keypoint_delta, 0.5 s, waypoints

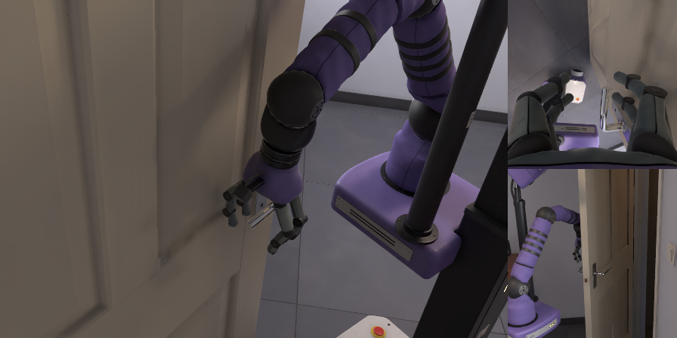R 66 599 671, -9 99 7, -80 -11 59, 64, tips 18 -40 147, 18 40 147, -18 40 147, -18 -40 147. Camera 1640, 6 58 81, 100 -9 0

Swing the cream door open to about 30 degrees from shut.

R488455438523491483529513478t500501500i500499500m500499500r500501500
